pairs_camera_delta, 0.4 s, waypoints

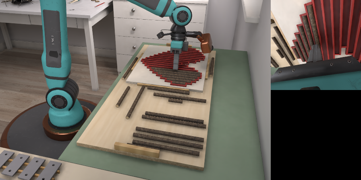R 181 -105 1201, -3 93 35, 27 -33 90, 0. Camera 603, -2 -85 -52

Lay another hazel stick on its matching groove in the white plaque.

position x=+22 y=+49 z=-114 rotation rx=+2.8 ry=-25.1 rz=-13.5
